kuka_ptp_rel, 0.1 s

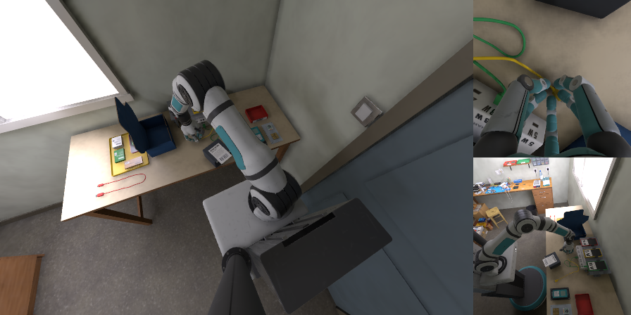R joints -16 53 88 -9 44 -45, 617 131 877, -5 -12 -99, 39 91 -13, 21, tips 0 -19 147, 18 -6 147, 11 15 147, -11 13 146, -18 -6 147. Torso joints 766. Base. Camera 0 160 1692, 41 -21 -89, -44 -90 0

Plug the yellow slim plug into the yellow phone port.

PTP_REL {A1 0.07, A2 0.20, A3 -0.24, A4 -0.01, A5 0.03, A6 -0.06}
GRIP(26.0)
